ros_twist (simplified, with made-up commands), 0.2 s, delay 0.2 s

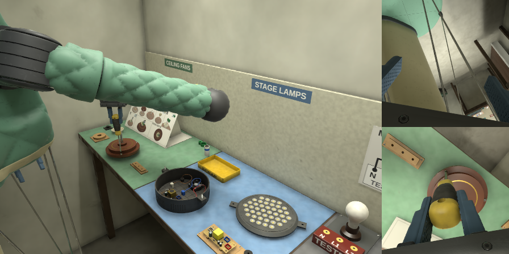R 519 -20 208, -4 -2 -100, -45 89 0, 31. L 244 278 -8, -16 -65 -74, 51 -70 50, 110. Base. Camera -295 -895 679, 79 46 -41, 50 -87 -2

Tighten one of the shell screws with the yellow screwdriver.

right_twist: {linear: {x: -0.002, y: -0.003, z: -0.001}, angular: {x: 0.02, y: 0.02, z: -2.05}}
right_gripper: {position: 0.022}
left_twist: {linear: {x: 0.000, y: 0.000, z: 0.000}, angular: {x: 0.00, y: 0.00, z: 0.00}}
left_gripper: {position: 0.110}
cmd_vel: {linear: {x: 0.000, y: 0.000}, angular: {z: 0.00}}
